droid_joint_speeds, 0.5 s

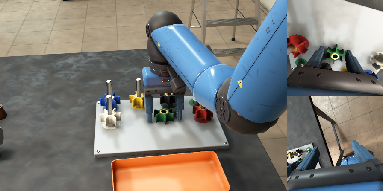R joints -20 22 100 0 -102 -144, 583 -37 171, 32 11 -94, -25 -95 -20, 94. L joints 9 22 76 0 -97 -15, 563 294 26, 0 0 -100, 10 100 0, 62. Torso joints 703. Camera -226 497 571, 84 -16 -52, -21 -98 -3

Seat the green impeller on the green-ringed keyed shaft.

[0.00, 0.00, 0.00, 0.00, 0.00, 0.00, 0.00, 0.00, 0.01, -0.02, 0.00, 0.00, 0.00, 0.77, 0.000]
